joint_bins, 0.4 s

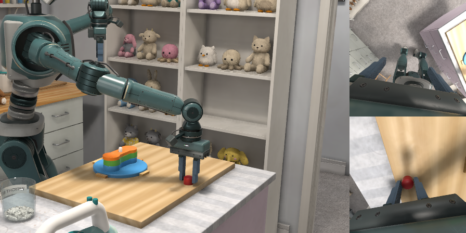R joints 71 59 -87 51 -89 74 -58, 497 -550 40, -1 0 -100, -76 65 0, 32. L joints 107 40 -74 134 -62 100 -82, 263 118 316, 0 0 -100, 0 -100 0, 110. Torso joints 460. Base. Camera 166 -1948 585, 19 95 -24, 98 -19 3

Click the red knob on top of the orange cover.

129 131 128 133 127 129 130 1 128 128 128 128 128 128 128 255 128 128 128 128
